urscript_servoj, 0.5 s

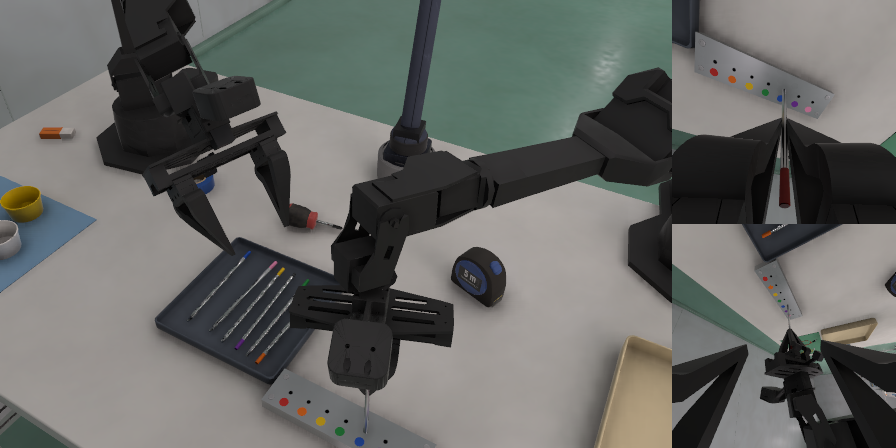R joints 44 12 88 20 39 -27, 430 -58 214, 34 61 -71, -87 50 1, 66. L joints 44 47 39 -10 88 54, 501 92 108, 19 5 -98, -19 98 2, 4. Camera 841 185 637, -70 -26 -66, -35 94 0
servoj([0.7616, 0.2072, 1.5315, 0.3413, 0.6774, -0.4695]) # right
rq_move(0) # right
servoj([0.7690, 0.8201, 0.6877, -0.1719, 1.5311, 0.9512]) # left
rq_move(240) # left

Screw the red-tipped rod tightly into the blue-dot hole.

rq_move(1) # right
servoj([0.7069, 0.7146, 0.8833, 0.0180, 1.3403, -0.1337]) # left
rq_move(255) # left
